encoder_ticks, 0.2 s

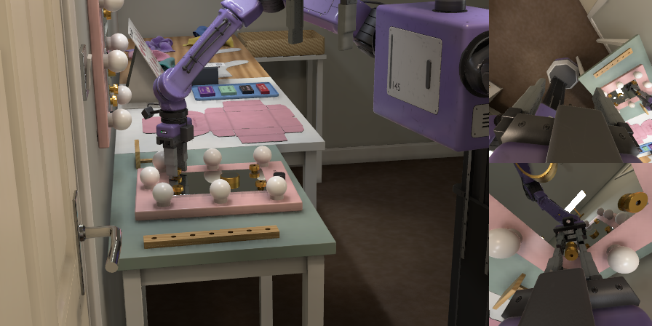R joints 123 43 11 83 -33 -54 -115, 522 -439 50, 0 0 -100, 72 70 0, 35. L joints 154 40 59 99 94 123 -146, 420 180 453, 0 0 -100, 46 -89 0, 94. Torso joints 765. Base. Camera 968 1364 662, -31 -90 -31, -94 33 -2
3452,2537,2178,2995,1669,1431,743,35,3798,2503,2715,3169,3121,3444,385,94,765,0,0,2048

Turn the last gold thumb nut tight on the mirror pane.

3464,2486,2120,2996,1750,1467,976,0,3799,2504,2715,3170,3121,3445,385,94,765,0,0,2048
